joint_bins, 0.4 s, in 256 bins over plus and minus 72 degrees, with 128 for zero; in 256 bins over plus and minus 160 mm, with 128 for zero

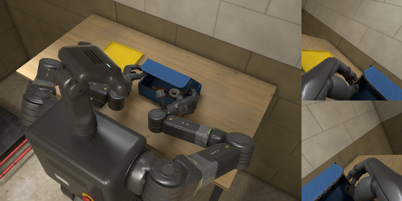R joints 68 25 -100 117 -16 -109 171, 504 -61 981, 87 36 -33, 43 -89 16, 7, tips 17 37 124, 24 62 126, 6 56 125, -11 43 56, -22 41 51. L joints 61 45 -91 125 -22 -95 168, 507 163 983, 87 -37 -31, -43 -89 -17, 0, tips 18 -37 124, 25 -54 126, 8 -51 126, -10 -43 56, -22 -42 51. Torso joints 304. Base. Camera -247 -356 1870, 54 35 -77, 54 -84 0

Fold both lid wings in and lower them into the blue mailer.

117 135 138 140 117 125 117 135 127 111 128 128 146 127 128 147 128 129 126 134 128 127 133 128 128 128 128 128 128 128 0 127 128 128 128 129 128 128 128 128 128 128 128 128 128 128 127 128 128 128
